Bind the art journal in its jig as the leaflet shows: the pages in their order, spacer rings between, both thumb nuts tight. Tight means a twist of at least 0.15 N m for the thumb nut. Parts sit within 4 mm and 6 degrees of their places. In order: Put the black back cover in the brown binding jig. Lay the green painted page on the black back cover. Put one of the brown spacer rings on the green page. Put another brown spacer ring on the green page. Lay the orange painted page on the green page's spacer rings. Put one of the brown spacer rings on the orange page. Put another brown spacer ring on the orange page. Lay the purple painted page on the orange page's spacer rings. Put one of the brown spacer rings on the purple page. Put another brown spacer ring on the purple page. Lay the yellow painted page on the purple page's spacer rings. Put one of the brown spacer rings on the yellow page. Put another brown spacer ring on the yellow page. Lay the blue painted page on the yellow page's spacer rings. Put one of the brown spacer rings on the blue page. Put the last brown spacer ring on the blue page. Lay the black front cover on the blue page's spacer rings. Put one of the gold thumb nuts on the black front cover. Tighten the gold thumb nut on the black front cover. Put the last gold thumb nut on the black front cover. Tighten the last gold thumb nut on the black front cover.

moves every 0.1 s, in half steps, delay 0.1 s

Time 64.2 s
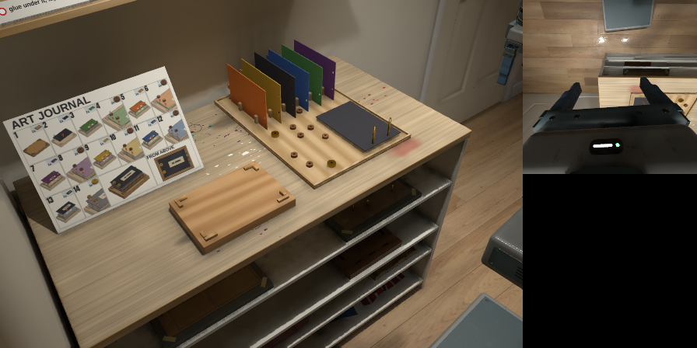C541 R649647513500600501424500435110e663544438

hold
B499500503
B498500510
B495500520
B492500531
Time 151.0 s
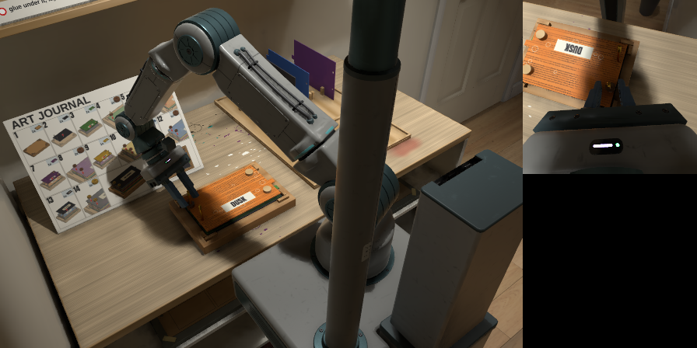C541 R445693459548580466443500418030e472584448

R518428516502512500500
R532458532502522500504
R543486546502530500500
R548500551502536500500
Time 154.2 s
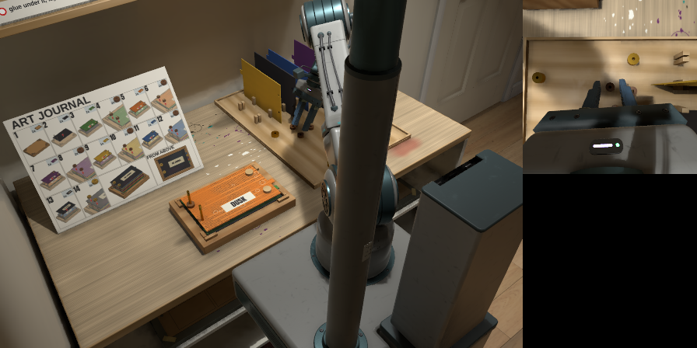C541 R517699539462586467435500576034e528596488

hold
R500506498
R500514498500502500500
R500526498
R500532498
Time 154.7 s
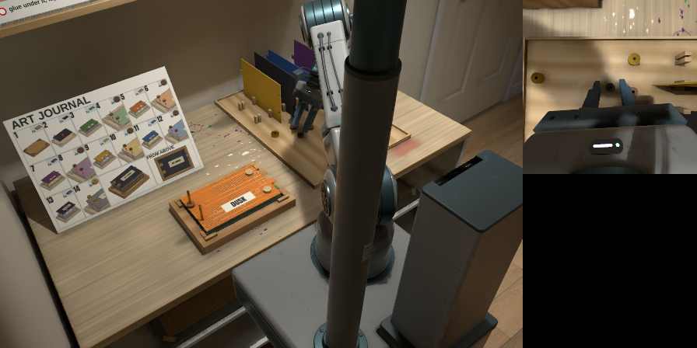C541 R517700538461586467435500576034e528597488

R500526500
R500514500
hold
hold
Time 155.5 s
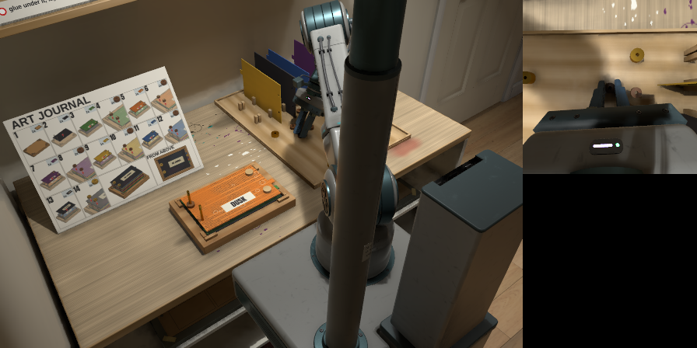C541 R517705538461586468436500577018e528600490

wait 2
R498496498
R495490495
R487480480500498500500
R478472464500496500500
R461466445498494500500
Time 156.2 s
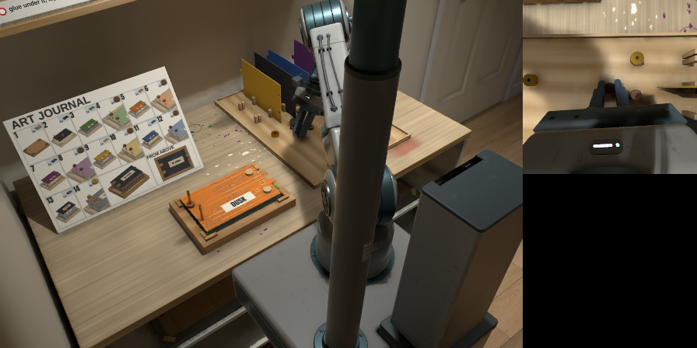C541 R516704537461586468436500577018e527597488

R449464429498494500500
R443466418498492502500e463438455
R441466411497492503500
R439468411497492503500
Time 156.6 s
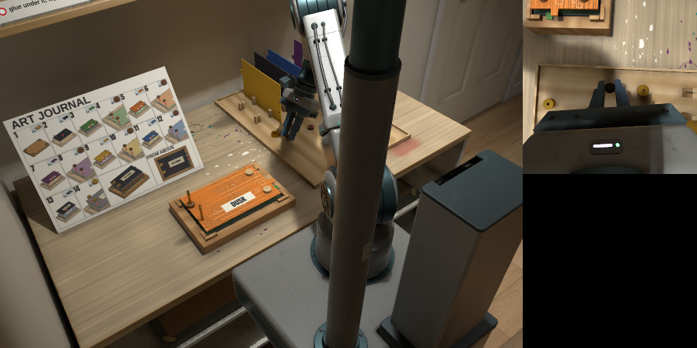C541 R506696523462586465432500573018e521585480

R440468413497492503500
R439468411497492503500
R437470412496492501500
R437474412496492501500
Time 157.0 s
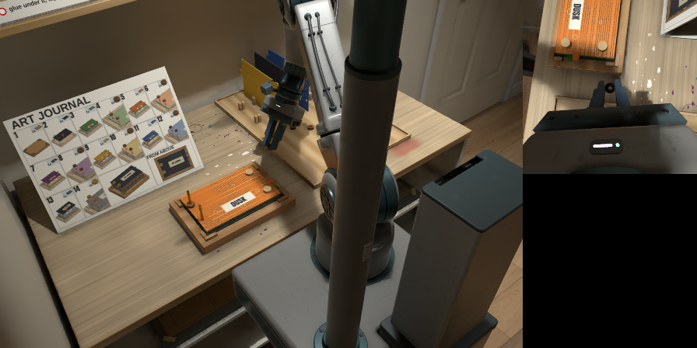C541 R494691506462585462429500570018e516573469

R437478410497492503500
R439484409497492503500
R439486409497492503500
R437488410497492503500
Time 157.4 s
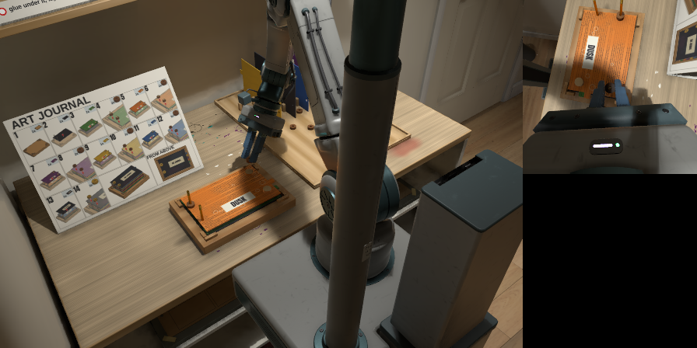C541 R479685484464583458424500565018e512565459

R437488410497492503500
R439488409498492502500
R439490411498492502500
R446490422497494503500
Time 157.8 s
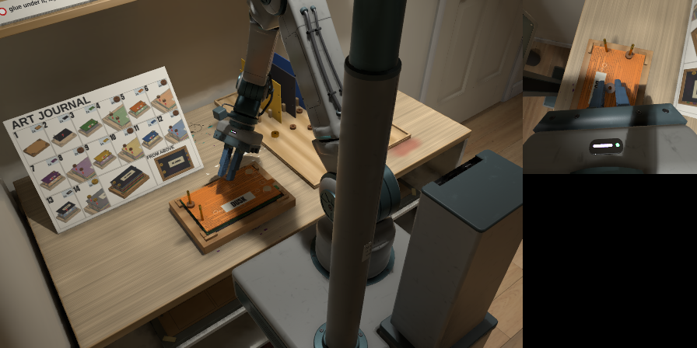C541 R466683465465582454420500561018e508561450

R455492436497496503500
R472494457498496500500
R484496475
hold
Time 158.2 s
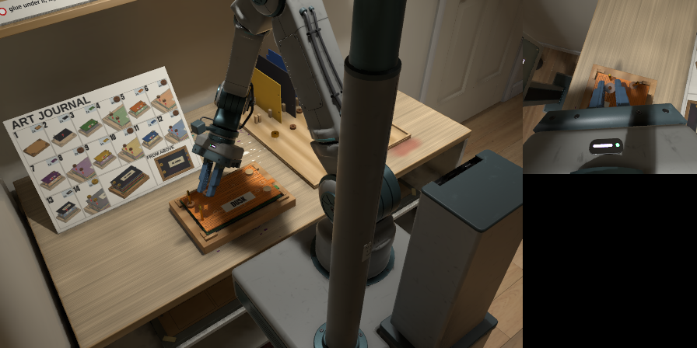C541 R457681452466580451418500558018e505558445

R498500498
R500500500
hold
hold
hold
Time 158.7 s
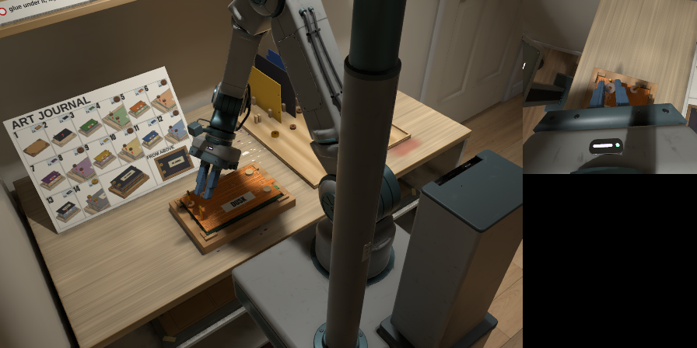C541 R455681450466580451418500557018e504558444

hold
R497502497
R492502490
R488506482
R487508480
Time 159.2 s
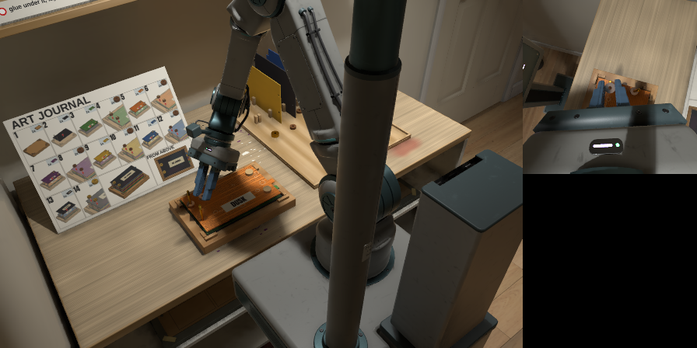C541 R454681448466580451418500557018e504558444

R491512488
R497512495
R498514498
R500514500
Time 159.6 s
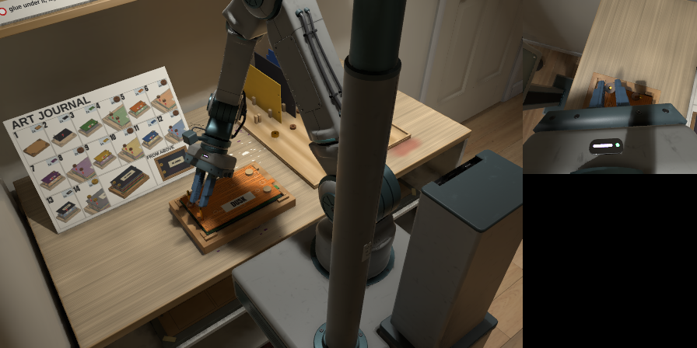C541 R453684446466580451418500557018e502559444

R500516502
R502516500
R500514500
R498508500
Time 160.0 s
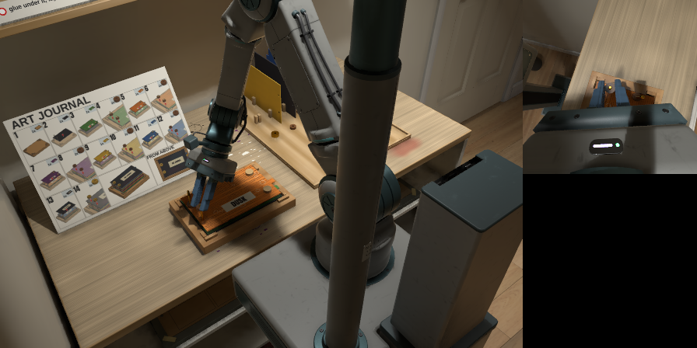C541 R453687446466580451418500557018e501561447

R498506500
hold
hold
hold
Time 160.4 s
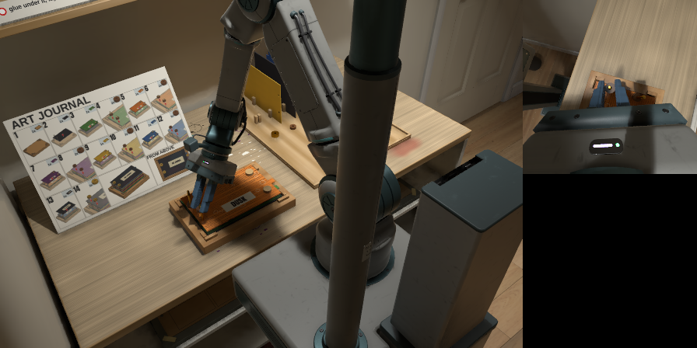C541 R453688446466581451418500557018e500562448

R500516500
R500532500
R500538500
R502532500500500502514
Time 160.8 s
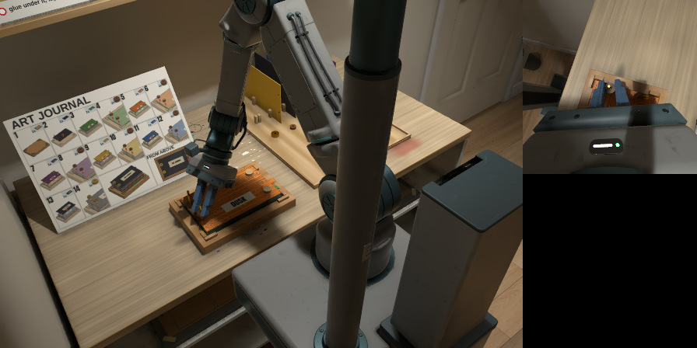C541 R452693446466580451418501557018e499564450

R502518500500500502512
hold
hold
R500500500
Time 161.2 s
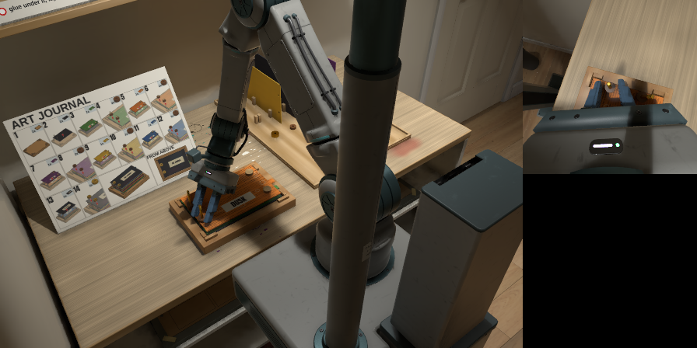C541 R453696446466580451418500557030e497567454

hold
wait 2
R500492500
R500480500
R500456500
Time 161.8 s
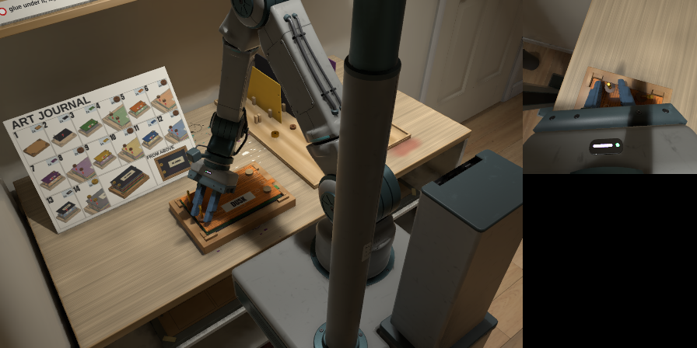C541 R453695446466580451418500557030e498567453

R503438503500502500500
R512430516501506504500
R523436530499512506500
R538458549498520511500
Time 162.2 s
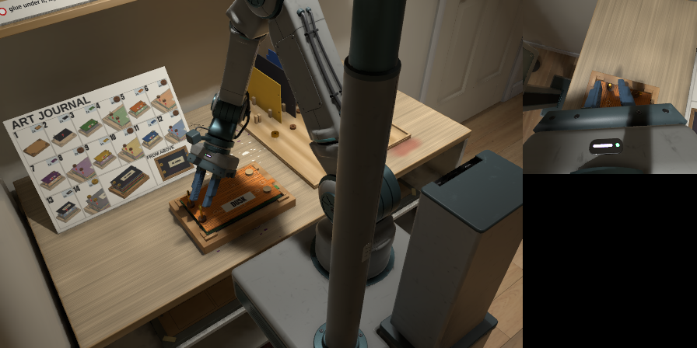C541 R453684447464580452419499559030e503560446

R547482565500526516503
R557498580500530518500
R562502585500532520495
R562504587500532520500
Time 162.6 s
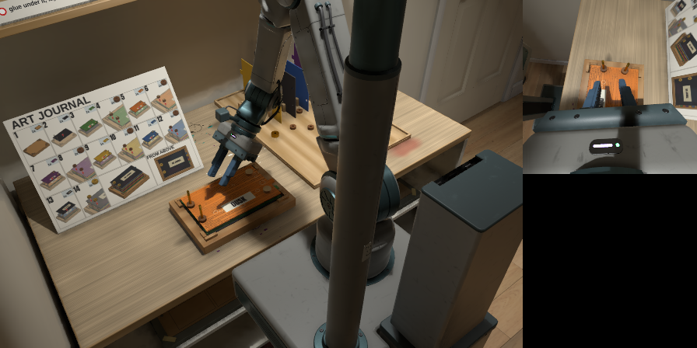C541 R463678460448575460431491572033e514557447

R562506587498532521500
R562506587498534521500
R565506588500534520500
R565504588500534520500
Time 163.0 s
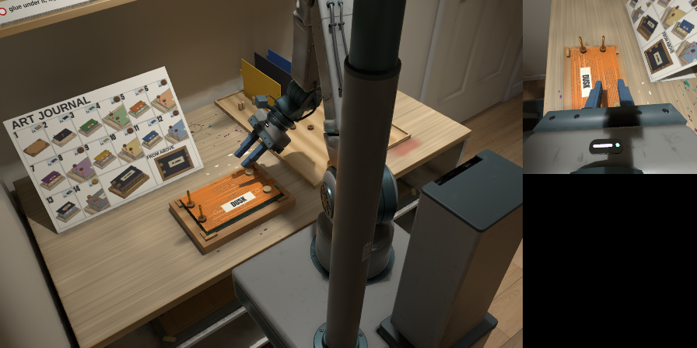C541 R477679479429566475453482586028e524561457

R565504588500534520500e545532543
R565504588500532518500
R567504588500532518500
R567504588500534520500
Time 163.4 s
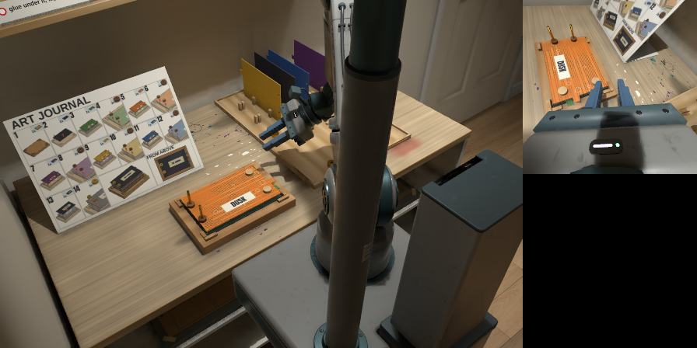C541 R491680497416554494478477595028e534568467

R569504589500534520500
R567504590500534520500
R569504589500534520500
R569504589500534520500
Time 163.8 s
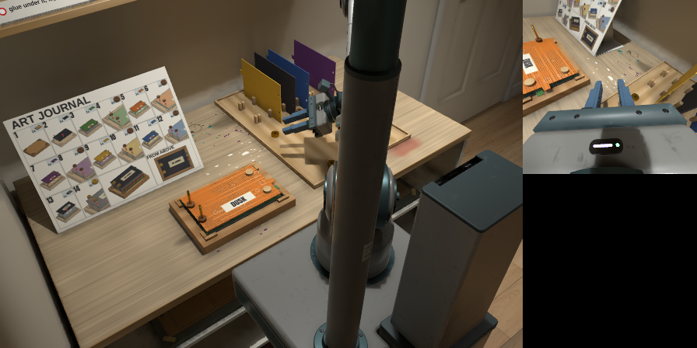C541 R507681519410540518508476597028e546576474

R571502589500534520500
R571502587500534520500
R571504589500534520500
R571504589500534520500
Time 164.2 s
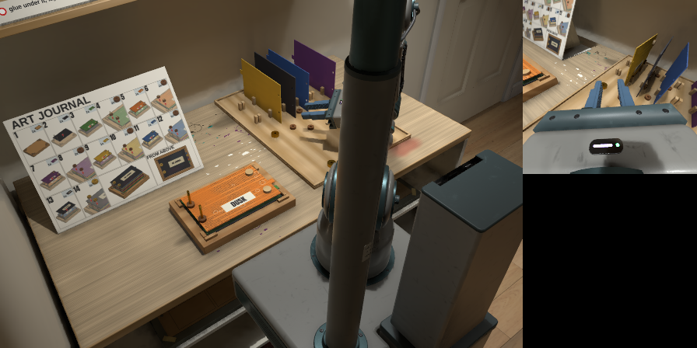C541 R521682535411528537532479592028e557586480

R571504589500534520500
R573504588500534518500
R573504588500534518500
R573504588500536520500
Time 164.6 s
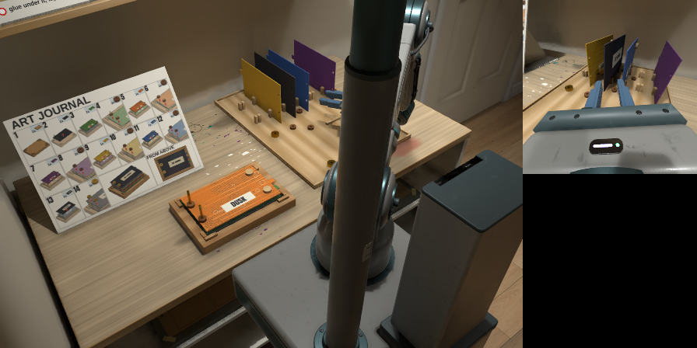C541 R538683556421514560558486580028e566596483

R573504586500536520500e525550513
R563508582500532518500
R548510575500528516500
R521512559501522512500
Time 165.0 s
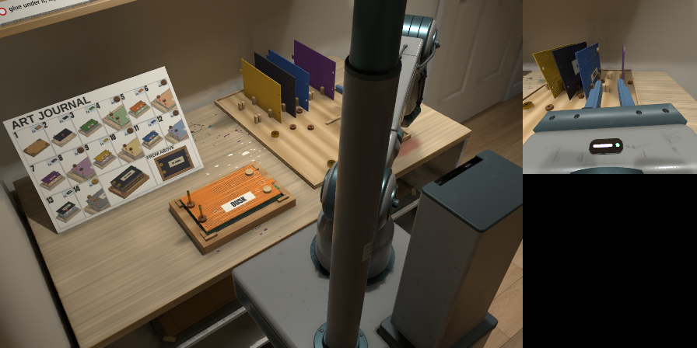C541 R551684572434504575575494566028e572607485

R499512541500516508500
R485510524
R484508512500504502500
R491504504500502500500
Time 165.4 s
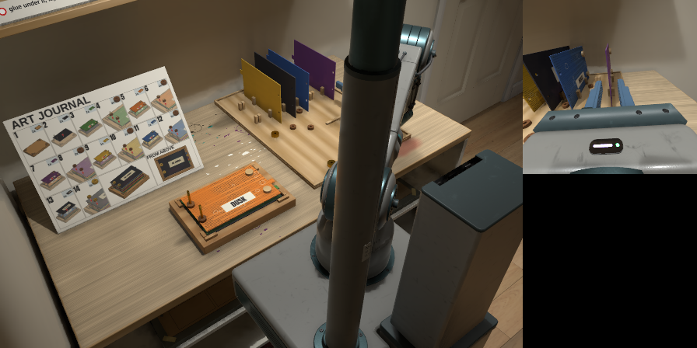C541 R553686582443500582582500557028e572613487

hold
hold
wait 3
R492502508
R484506520
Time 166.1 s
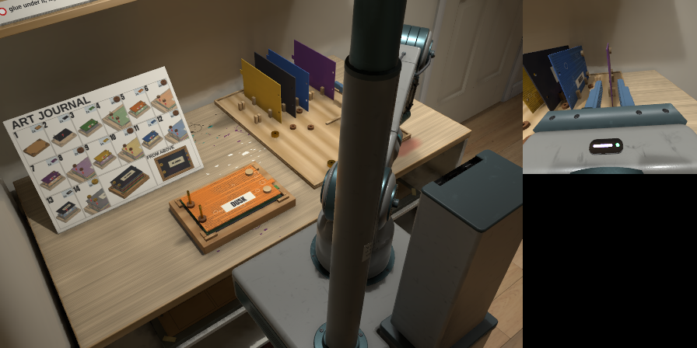C541 R552687582444500583583500556028e572613487

R476510532
R475512536
R478510531
R484506522
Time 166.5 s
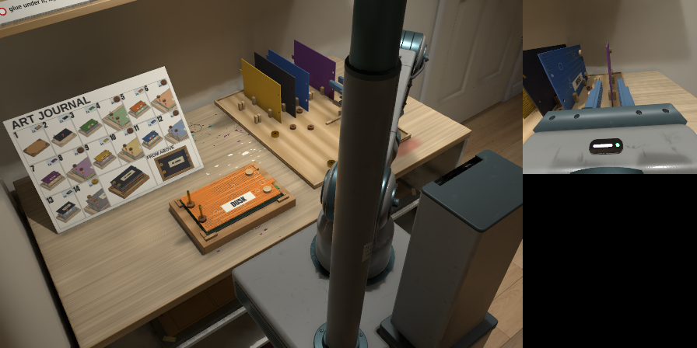C541 R548688588444500583583500556028e569617490

R492502512
hold
hold
R500500500500500500472
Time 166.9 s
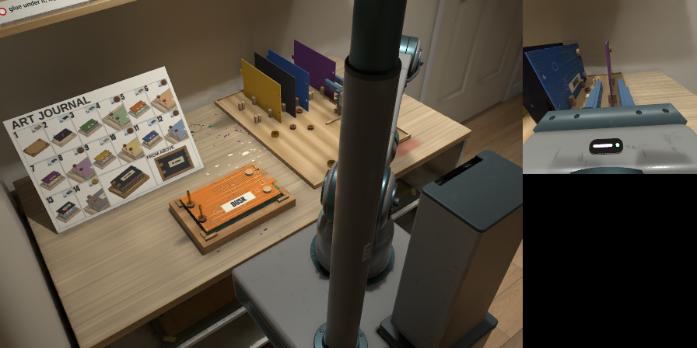C541 R546689591444500583583500556028e568619491

hold
hold
hold
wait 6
R500494498
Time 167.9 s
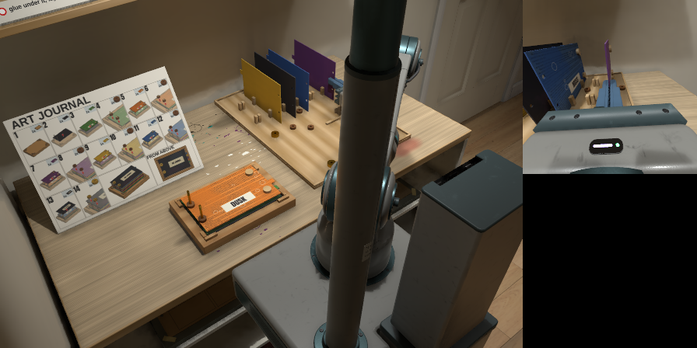C541 R546690591444500583583500556002e568619491

R500484498
R498462498
R498442498
R495424495504496501500e493446487
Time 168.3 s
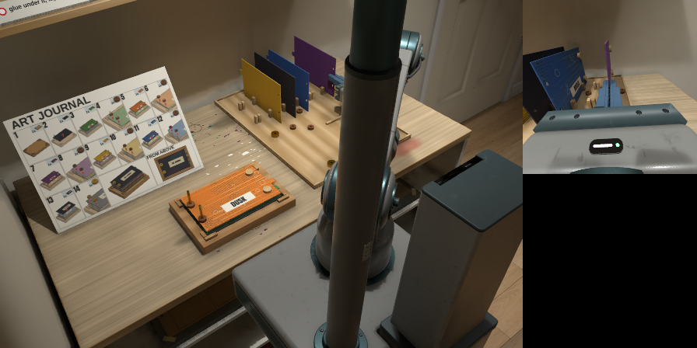C541 R546684591444501583583500556002e568616490

R491416488507492505500e495448485
R487422478512486508500
R480434467518482508500
R476442458524476507500
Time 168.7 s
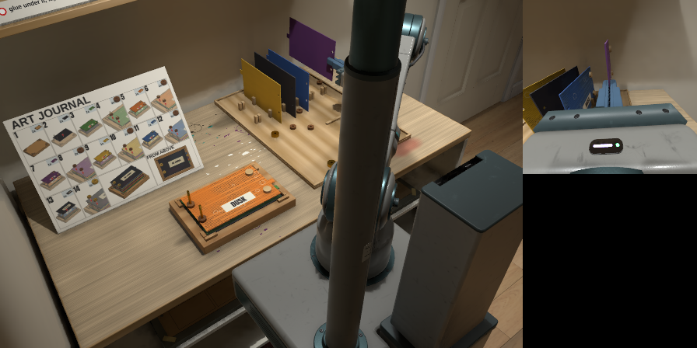C541 R543668588438493578578499562002e567606487

R470450449528474508500
R467452446528474508500
R465456442528474508500
R464458440530474508500
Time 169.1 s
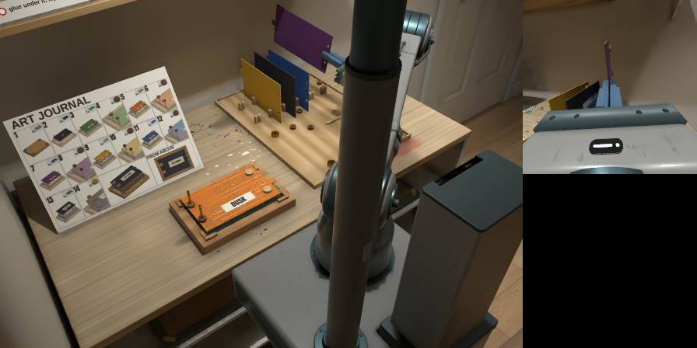C541 R538659578427478565568491573002e569604485

R461462437531474510500
R459466433531476510500
R455472428531476510500
R452476423531474510500e521512495
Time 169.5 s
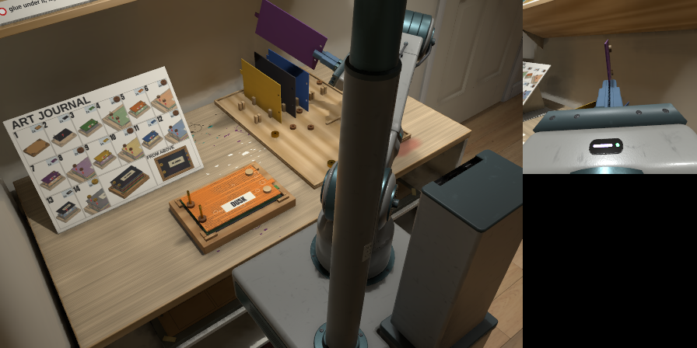C541 R529650563419460542554476581002e570604485

R447480420529472510500e543518488
R448484415529472510500e546524488
R444490412529472510500e543532490
R442498413529472510500e541542493
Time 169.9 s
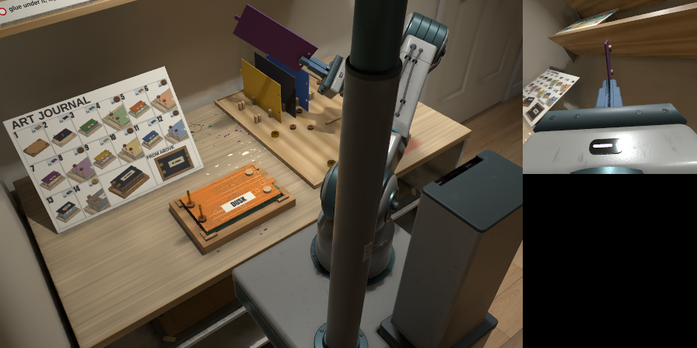C541 R519646548416449519541463583002e576607483

R442502413527472510500e536548496
R440506413526472508500e519546504
R440510413528472508500e506544509
R440514417528472508500e493540514
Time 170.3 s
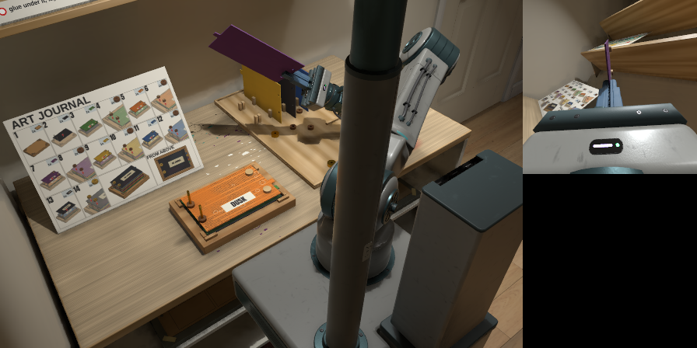C541 R505646527419442488526448581002e583616482

R441518421528472508500e478532519
R444520424528472508500
R447520428528474508500
R450520433530476508500
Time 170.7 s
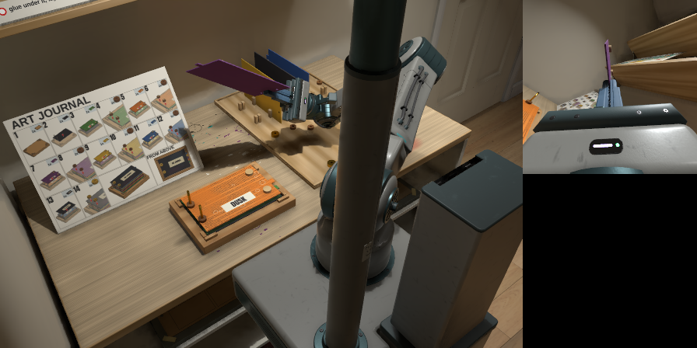C541 R493650511428443461514433573002e579622486

R454520439530476508500
R459520444530476508500
R462520449530476508500
R464518451530476508500
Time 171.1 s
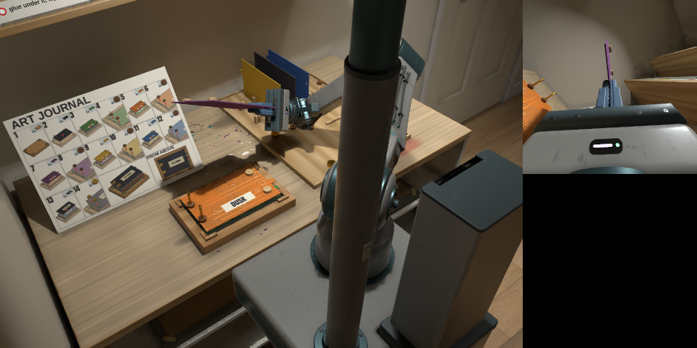C541 R484654498440451437506419558002e569625491

R467516454530476508500
R472514457530476508500
R473514461530476508500
R476514464530476508500
